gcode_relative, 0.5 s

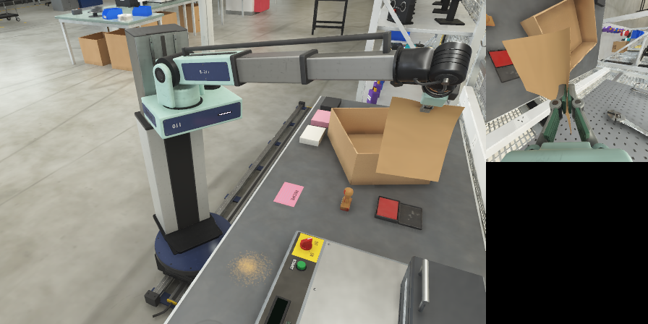R 757 454 1185, -41 58 -71, -40 58 71, 1. Base. Camera 1229 -412 1558, -72 42 -55, 51 86 -1

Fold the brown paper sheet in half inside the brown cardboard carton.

G91 G1 X0.0 Y0.0 Z0.0 A0.0 B0.0 C0.0 S0.3
M100 (base) 33.5 -48.8 14.9
